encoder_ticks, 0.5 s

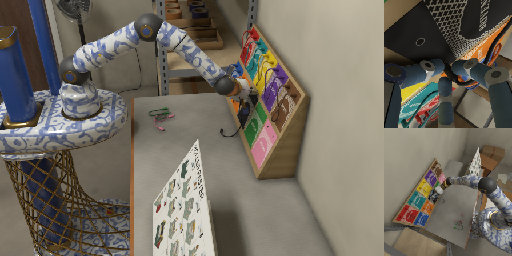R joints 12 53 -5 80 -98 -55 -41, 728 18 172, 54 66 -53, -81 57 -13, 15, tips 0 -14 145, 10 8 146, -19 7 148. Torso joints 586. Base. Camera 326 -1332 963, 10 81 -57, 99 -13 -1
2189,2653,1992,2958,937,1425,1577,15,0,-14,145,10,8,146,-19,7,148,586,0,0,2048

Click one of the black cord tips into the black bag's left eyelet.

2184,2602,2023,3071,1074,1532,1437,24,0,-26,148,11,9,146,-20,8,148,586,0,0,2048
